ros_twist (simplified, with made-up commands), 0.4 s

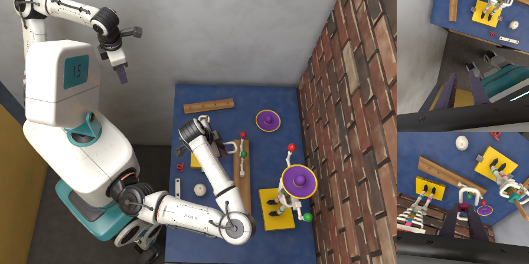R 388 -288 311, 39 -20 -90, 47 88 0, 23. L 301 119 456, -1 0 -100, -39 -92 0, 30. Base. Camera -40 -561 1474, 33 30 -90, 69 -72 1

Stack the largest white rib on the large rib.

right_twist: {linear: {x: 0.036, y: 0.055, z: 0.062}, angular: {x: 0.00, y: 0.01, z: 0.71}}
right_gripper: {position: 0.000}
left_twist: {linear: {x: 0.000, y: 0.000, z: 0.000}, angular: {x: 0.00, y: 0.00, z: 0.00}}
left_gripper: {position: 0.030}
cmd_vel: {linear: {x: 0.000, y: 0.000}, angular: {z: 0.000}}
